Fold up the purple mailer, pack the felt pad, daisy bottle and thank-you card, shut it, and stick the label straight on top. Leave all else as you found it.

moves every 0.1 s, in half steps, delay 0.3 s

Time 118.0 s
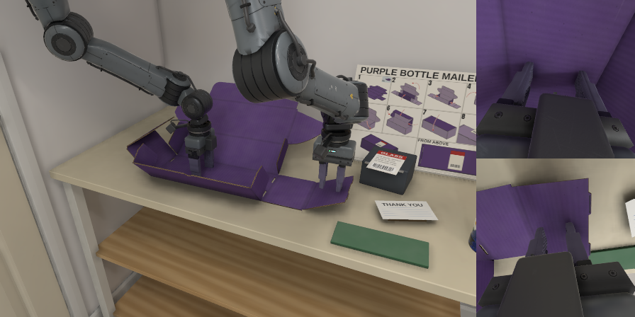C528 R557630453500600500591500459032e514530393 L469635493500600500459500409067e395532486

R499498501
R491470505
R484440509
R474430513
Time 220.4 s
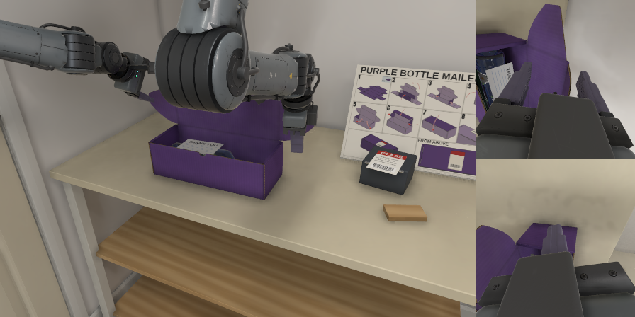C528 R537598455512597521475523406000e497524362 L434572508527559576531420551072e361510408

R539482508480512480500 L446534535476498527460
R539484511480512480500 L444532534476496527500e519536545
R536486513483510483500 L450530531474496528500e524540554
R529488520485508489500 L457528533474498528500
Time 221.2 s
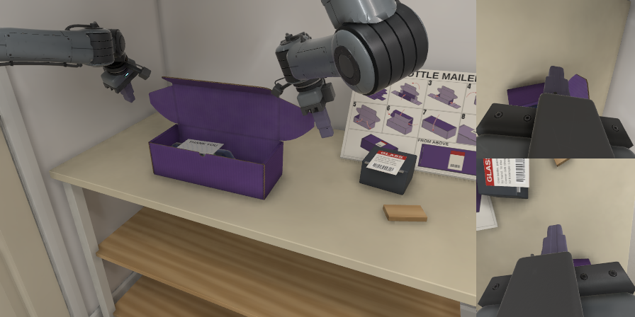C528 R554590460538592492464506407000e543523377 L412586523493588547554464576000e369526429

R506502537504486526500 L521512532465508491500
R506502540504486526500 L531508531465508491500
R502502541503486524500 L532502533466508492500
R499502538503488521500 L529502530469508493500
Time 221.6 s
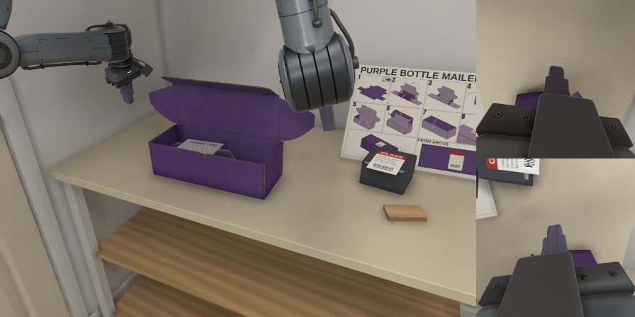C528 R555590467519598496473502404000e518533385 L411590530492597525557484580000e381532440

R499502523502492514500 L519500518479504495500
hold
L499502496
R501500499
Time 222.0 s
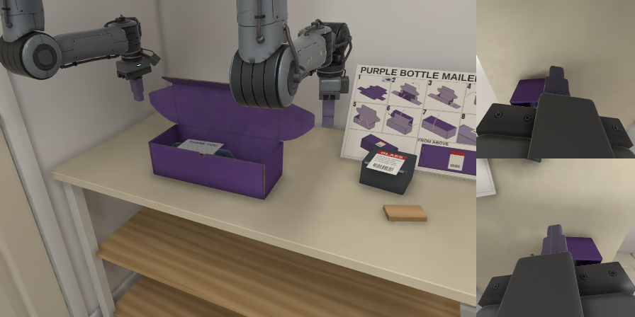C528 R556591476501600500482500402000e508535399 L418591537500600502561499579000e390535454

hold
hold
R482500500500502500500 L513500494500502500500
R467500500 L525500486
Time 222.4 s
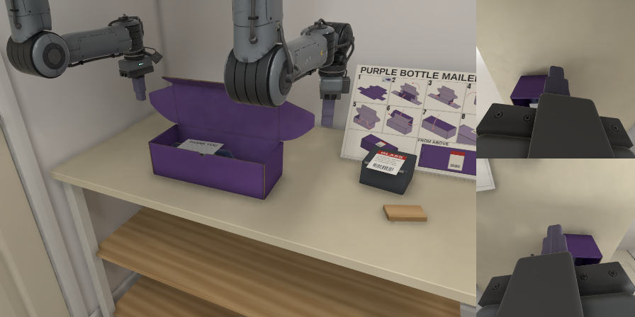C528 R556591476500600500483500401000e508535399 L418591537500600500561500579000e391535454

R466500492500502500500 L518500478500502500500
R473500484 L506500471
R472500474500498500500 L498500462500502500500
R463500471501496501500 L500500452499506499500
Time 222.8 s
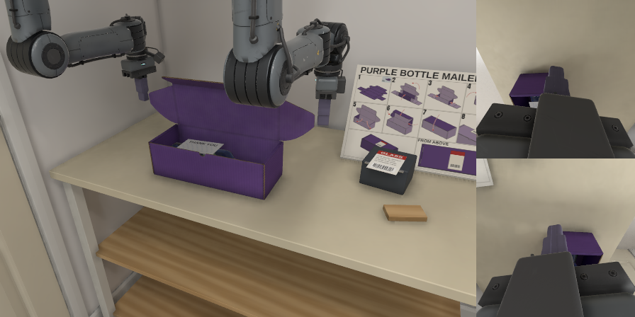C528 R551591476500600500482500402000e507535396 L421591535500600500562500578000e390535453

R452500470500492503500 L505500442499508499500
R446498470501490501500 L510498440500510500500
R441500473501488501500 L516500437500512500500
R439500480501488501500 L525502440499510499500
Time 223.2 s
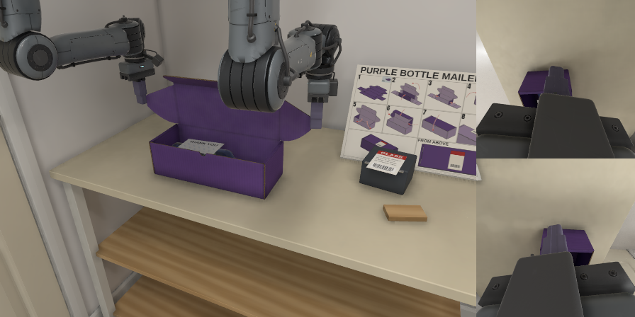C528 R545591469501600500483500401000e504534388 L421591526500600500564500577000e385534445

R438500491500490500500 L533500447499510499500
R446500500500490500500 L531500459500512500500
R501500501499484501500 L500500503500514500500
R559500503500480503500 L465498548500518500500
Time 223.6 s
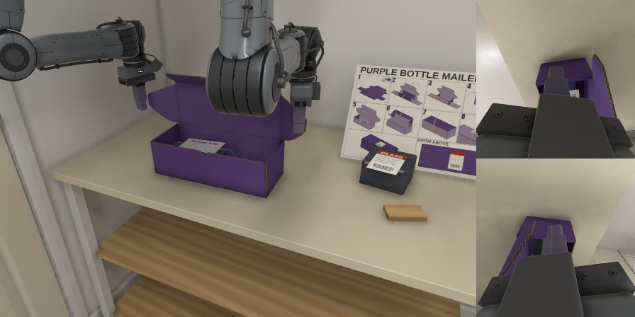C528 R532591464500600500492500400000e503531378 L425591513500600500570500571000e378531439

R583500509501478501500 L455498570499522499500
R583500512500476500500 L455500573499524499500
R582500523499480499500 L469500576500522500500
R570498539500484500540 L487500579501518501540
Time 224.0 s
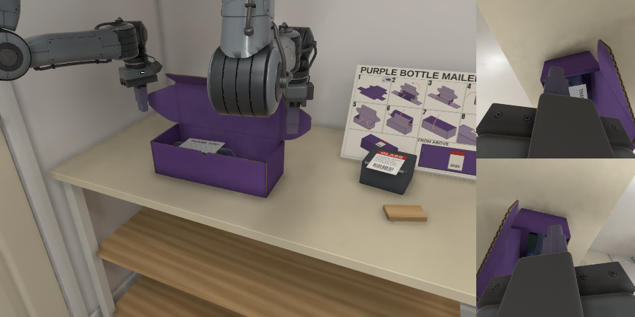C528 R536591465500600500505500400000e500532383 L423591516500600500579500562000e383532440

R535496552500488500540 L516498560501512501540
R500496557499492499540 L543496536500506500540
R484496557499496499540 L555496523500504500540
R483496556501498499540 L554494521501504499540
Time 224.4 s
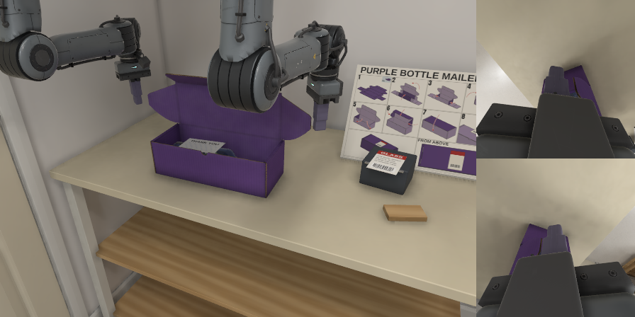C528 R551591472499600500519500402000e504535396 L418591533500600500587500549000e390535450

R488496535503498500540 L532496515501502499540
R495500510500498500536 L511500503500500500529
hold
hold
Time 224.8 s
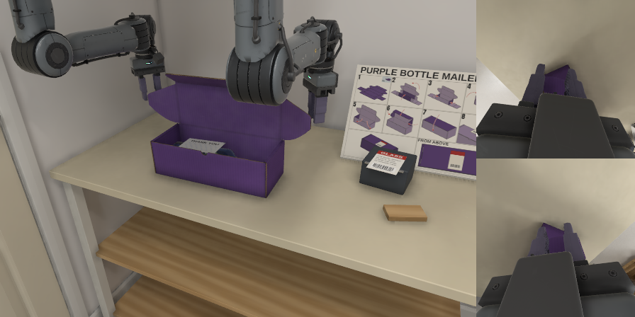C528 R548590484500600500523500403041e509535402 L429590539500600500589500546048e393535457

R510500493501508501460 L490500504500494500460
R518500487501514501460 L480500505500486500460
R518500484500516500460 L476500503500482500460
R514500482500516500500 L476500500500482500500
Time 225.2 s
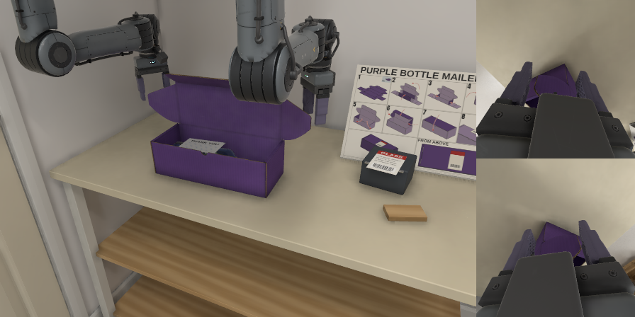C528 R548590484500600500523500403069e509535402 L429590539500600500589500546070e393535458

R507500481500520500460 L479502495500480500460
R501502477500524500460 L484502491500476500460
R497504473499524499465 L485504486500476500500
R493504471499524499500 L485504484500476500500
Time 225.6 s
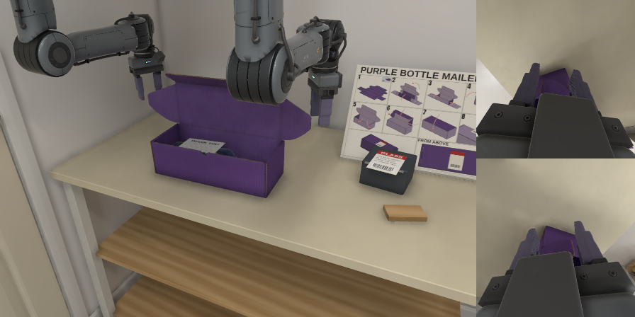C528 R552590480500600500510500400042e508535401 L424590539500600500581500558034e392535456

R492502473500524500500 L487502482500474500500
R491502475500522500500 L488502484501476501500
R489502491500514500500 L502502487501486501500
R484502506 L518502490
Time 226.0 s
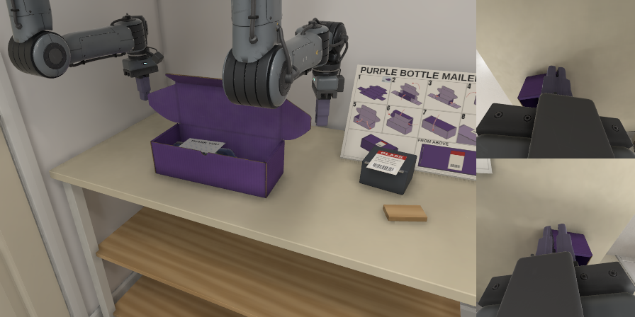C528 R551591474500600500491500400000e506535395 L421591536500600500569500573000e390535453

R481500506 L516500485
R479500497500498500500 L507500475500502500500
R471500486500494500500 L504500459499506499500
R466500483500492500500 L505500452499508499500
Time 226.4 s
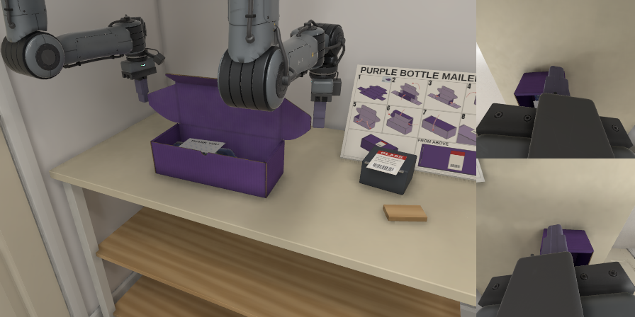C528 R548591473500600500482500402000e506535393 L422591533500600501562500578000e388535452

R460502482500490500500 L511502450500510500500
R461502487500490500500 L514502453499510501500
R475500493 L510500469
R492500500 L505500490
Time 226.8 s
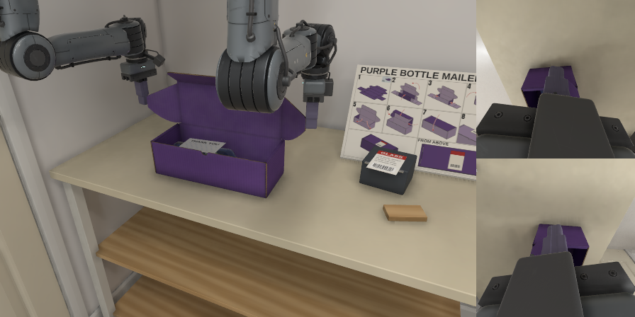C528 R542591470501600500486500401000e504534387 L423591524500600500565500576000e384533445

hold
hold
R475500499501496501500 L512500481500504500500
R451500496501494501500 L528500462500506500500
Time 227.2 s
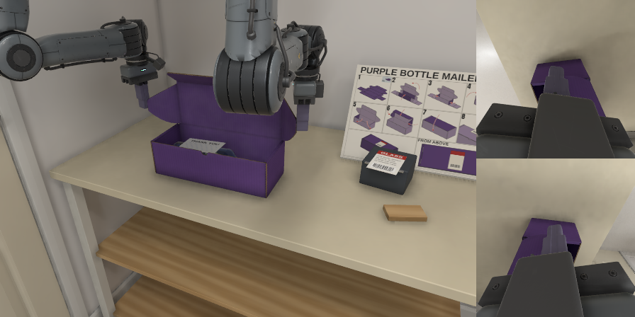C528 R538591468501600500490500401000e504533385 L425591519500600500568500574000e382533443

R444502497500492500500 L534502457500508500500
R450500504500492500500 L536500465501508499500
R470500505 L522500480
R494502503500498500500 L503500497500502500500
